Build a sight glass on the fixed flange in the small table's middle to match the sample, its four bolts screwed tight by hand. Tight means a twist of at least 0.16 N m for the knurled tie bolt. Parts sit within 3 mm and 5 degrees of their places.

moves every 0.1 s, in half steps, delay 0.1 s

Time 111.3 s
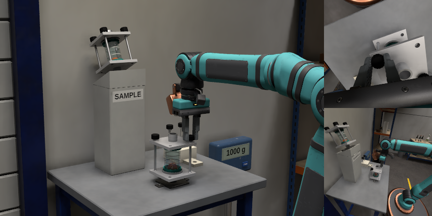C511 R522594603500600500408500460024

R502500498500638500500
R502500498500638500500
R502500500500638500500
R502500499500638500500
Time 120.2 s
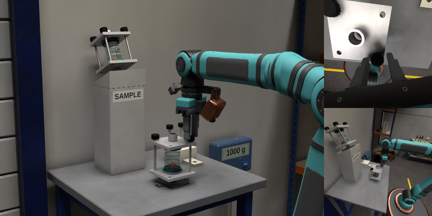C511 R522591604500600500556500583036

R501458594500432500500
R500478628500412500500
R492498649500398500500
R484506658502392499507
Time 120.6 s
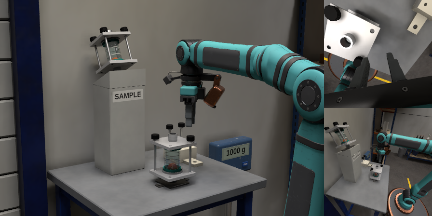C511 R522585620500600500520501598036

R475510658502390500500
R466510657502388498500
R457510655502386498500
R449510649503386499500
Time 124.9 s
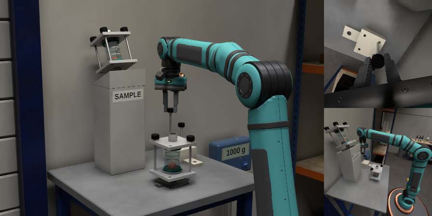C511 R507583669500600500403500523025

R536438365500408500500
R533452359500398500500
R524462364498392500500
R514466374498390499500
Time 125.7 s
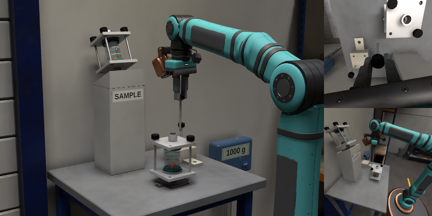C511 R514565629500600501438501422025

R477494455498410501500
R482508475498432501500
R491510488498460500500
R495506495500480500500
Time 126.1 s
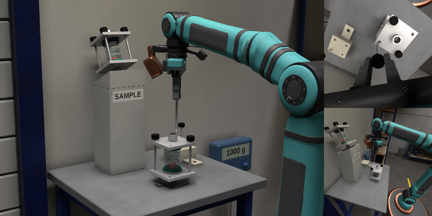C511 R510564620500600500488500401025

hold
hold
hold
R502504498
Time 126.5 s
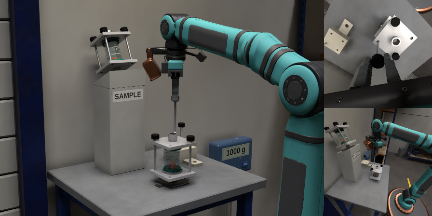C511 R510565620500600500497500400025

R502510498
R502516498
R502520498
R502526498
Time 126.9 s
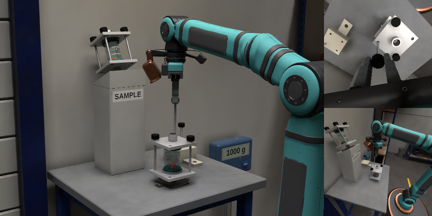C511 R510567620500600500497500400025

R502536496
R502554498
R502570498500500500500
R504582498
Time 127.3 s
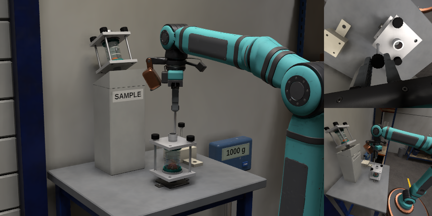C511 R510574619500600500497500400025

R504584498
R502574498
R502560498
R502542498
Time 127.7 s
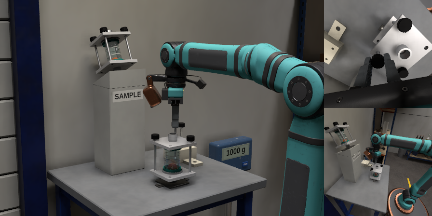C511 R510588619500600500497500400025

R502528498
R502514498
hold
hold
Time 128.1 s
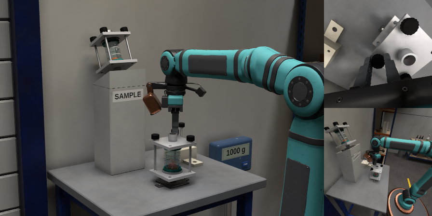C511 R510593620500600500497500400025

R502500498500544500500
R502500498500586500500
R502500498500620500500
R501500498500630500500
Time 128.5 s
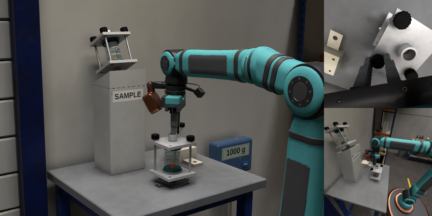C511 R510593620500600500469500405024

R501500497500634500500
R501500497500634500500
R501500499500636500500
R501500498500636500500
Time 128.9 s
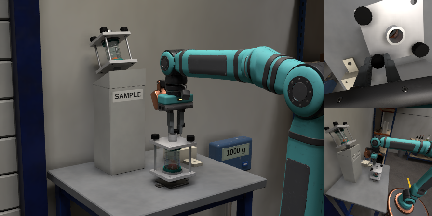C511 R510593619500600500412500453024

R501500498500636500500
R502500498500636500500
R502500498500636500500
R502500498500636500500
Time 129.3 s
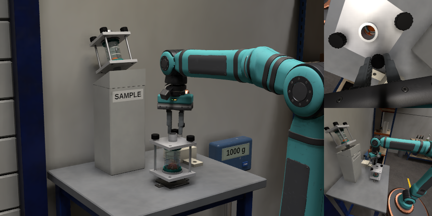C511 R510593619500600500404500529024

R501500497501636502500
R503500498501636502500
R503500497501636501500
R502500497500636500500
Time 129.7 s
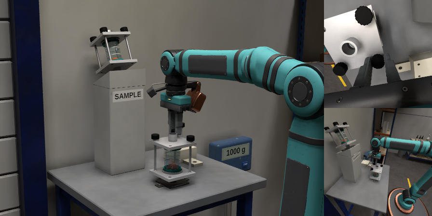C511 R510593620500600500452500588024

R503500497500636500500
R503500496500636500500
R502500498500634500500
R504500497500628500500
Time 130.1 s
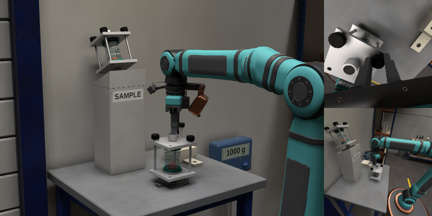C511 R510593620500600500528500596024

R503500497500592500500
R502500496500544500511
R503500497500476500500
R503498497500420500500
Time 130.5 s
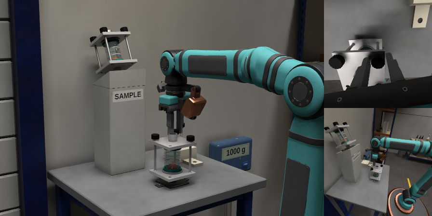C511 R510593619500600500568500574035

R502496499500382500500
R502496499500368500500
R501498497500362500500
R502498498500362500500
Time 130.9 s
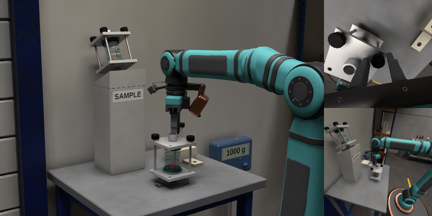C511 R510593619500600500510500599035

R500498498500362500500
R500498498502362500500
R501498498502362501500
R501498498501362498500
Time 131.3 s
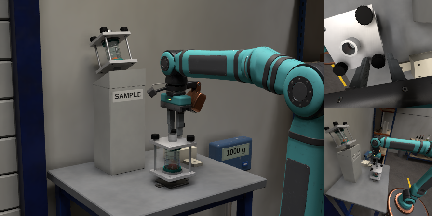C511 R510593619500600500436500576035

R501496499501362499500
R502498499500362500500
R502496499500362500500
R502498498500362500500
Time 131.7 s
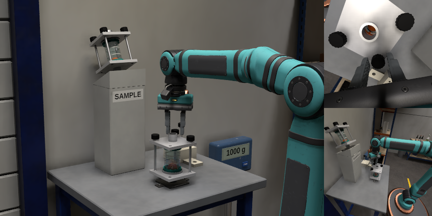C511 R510593619500600500400500507035

R502498498500362500500
R500498498500362500500
R501498498500362500500
R501498498500362500500
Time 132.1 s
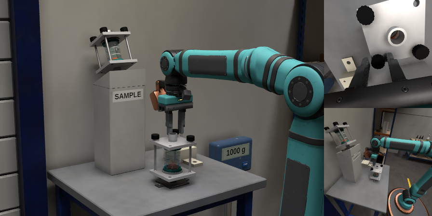C511 R510593619500600500425500433035

R501498499500362500500
R502496499500362500500
R502496499500362500500
R502496498500362500500
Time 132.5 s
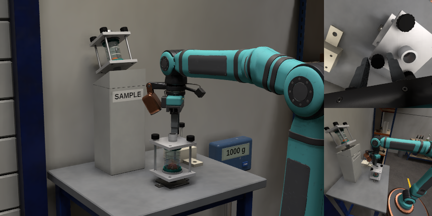C511 R510593619500600500496500400035

R502498498500362500500
R501498498500362500500
R501498498500362500500
R501498498498362499500
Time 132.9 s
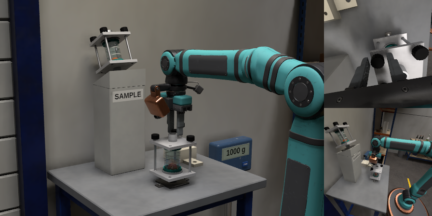C511 R510593619500600500569501427035

R502498499499362498500
R502498499499362498500
R501498497502362499465
R502498498502418500500
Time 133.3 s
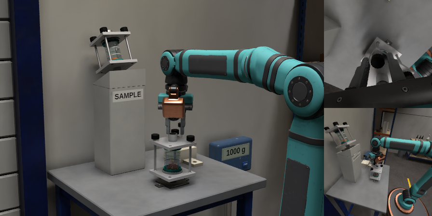C511 R510593619500600500600500499035

R502498498500504500500
R502498498500580500500
R502498498500620500500
R502498498500634500500
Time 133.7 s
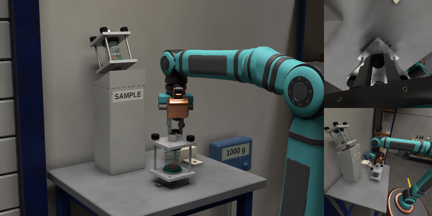C511 R510593619500600500600500497025

R502498498500638500500
R501498497500638500500
R503498498501638502500
R503498497501638502500
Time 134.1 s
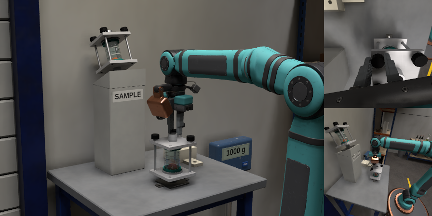C511 R510593619500600500568500427025

R502498497499638502500
R504498497499640502500
R503498497500640502500
R502498498500638500500
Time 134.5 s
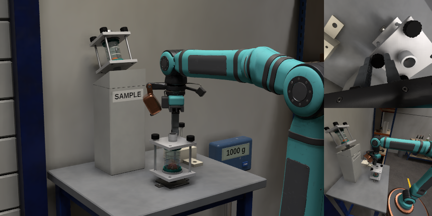C511 R510593620500600500495500400025

R504498497500638500500
R503498497500638500500
R502498496500638500500
R503498497500638500500
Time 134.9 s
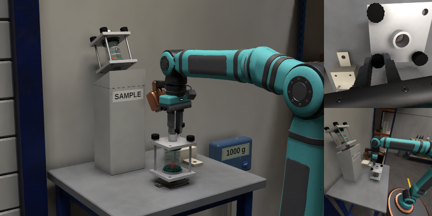C511 R510593620500600500425500434025

R502498497502638501500
R502498496500638500500
R503498497500638500500
R502498496500638500500
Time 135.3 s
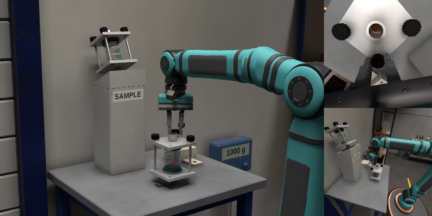C511 R510593620500600500400500508025

R502498498500638500500
R501498497500638500500
R502498496501638502500
R501498496501638501500
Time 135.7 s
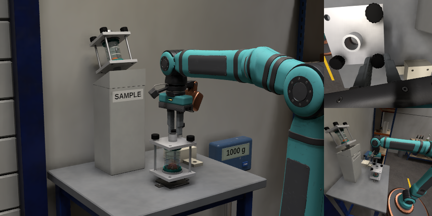C511 R510593620500600500436500577025

R502498497502638501500
R502498496499638502500
R501498496500638502500
R502498498500638502500
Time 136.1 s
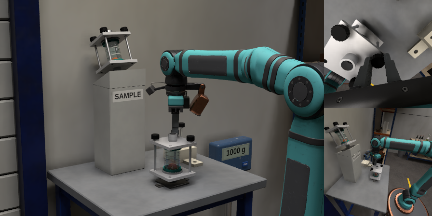C511 R510593620500600500511500599025

R502498498500626500500
R501498497500586500500
hold
hold
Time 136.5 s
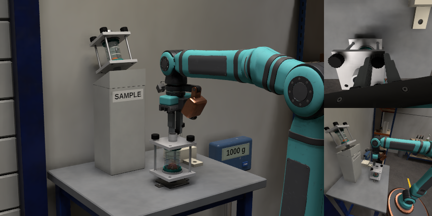C511 R510593619500600500568500573025

hold
hold
R501498499500456500510
R501498499500412500500
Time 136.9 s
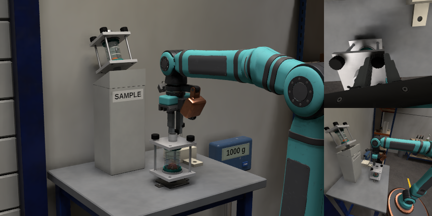C511 R510593619500600500570500572025

R501498499500378500500
R502498499500366500500
R501498497500364500500
R502498498500362500500
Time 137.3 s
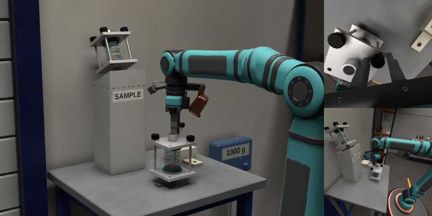C511 R510593620500600500510500600035

R502498498500362500500
R500498498502362500500
R501498498502362501500
R501496498502362501500
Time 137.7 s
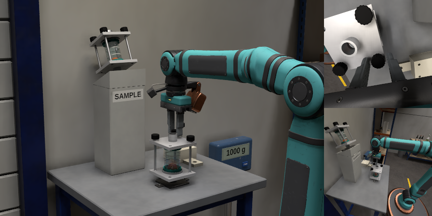C511 R510593620500600500436500577035

R501496499501362499500
R502498499502362499500
R501498497500362500500
R502498498500362500500
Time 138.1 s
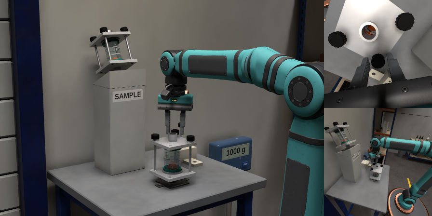C511 R510593620500600500400500507035

R502498498500362500500
R502498498500362500500
R501498498500362500500
R501498498500362500500
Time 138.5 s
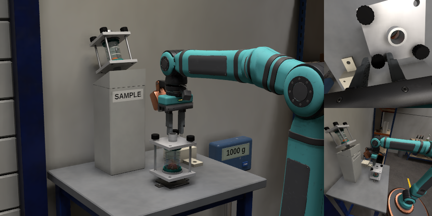C511 R510593619500600500425500433035

R501498499500362500500
R502498499500362500500
R501498497500362500500
R502498498500362500500
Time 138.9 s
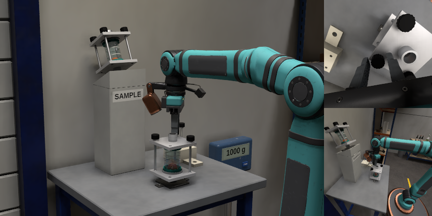C511 R510593619500600500496500400035

R502498498500362500500
R502498499500362500500
R501498498500362500500
R501498498501362498500
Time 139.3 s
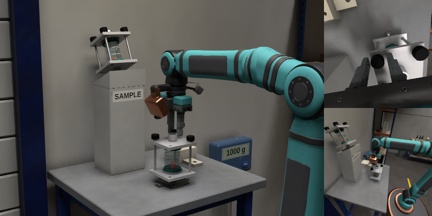C511 R510593619500600500569500427035

R502498499502362499500
R501498497499362498500
R501496497499362498465
R500498498500418500500
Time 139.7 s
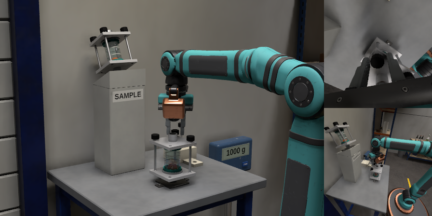C511 R510593619500600500600500499035

R500498498500504500500
R502498498500580500500
R502498498500620500500
R502498498500634500500
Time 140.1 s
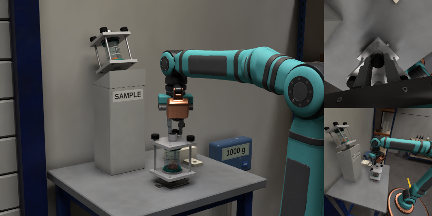C511 R510593619500600500600500497024

R502498500500638500500
R502498499501638502500
R503498498501638502500
R503498497501638502500
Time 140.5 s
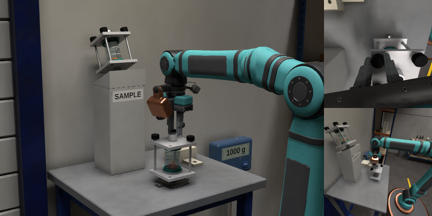C511 R510593619500600500568500427024

R504498498500638500500
R504498497500640500500
R503498497499640502500
R504498498500640502500
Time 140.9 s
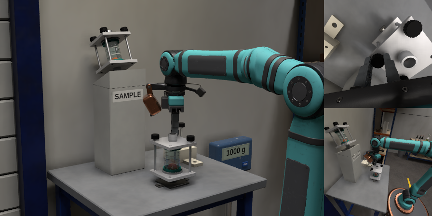C511 R510593620500600500495500400024

R504498497500638502500
R503498497500638500500
R502498496500638500500
R503498497500638500500
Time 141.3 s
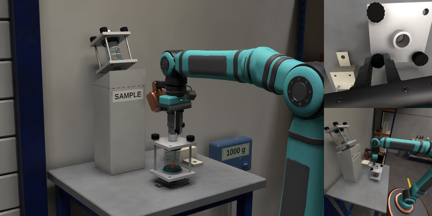C511 R510593620500600500425500434024

R502498497500640500500
R503498497500640500500
R503498497500640500500
R502498496500638500500
